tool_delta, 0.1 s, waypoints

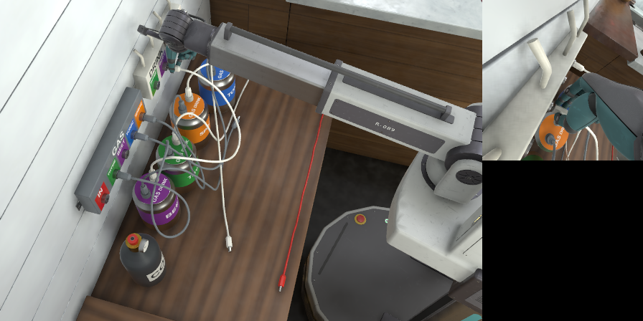R -188 1088 926, -25 95 -19, 26 25 93, 11, tips 13 33 122, 23 58 122, 6 60 122, -8 28 65, -17 31 56. Base. Camera 2155, 0 87 49, 100 0 0

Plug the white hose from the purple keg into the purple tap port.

R500500500500501500489t500499500i500501500m500501500r500500501l501500501 B500500500
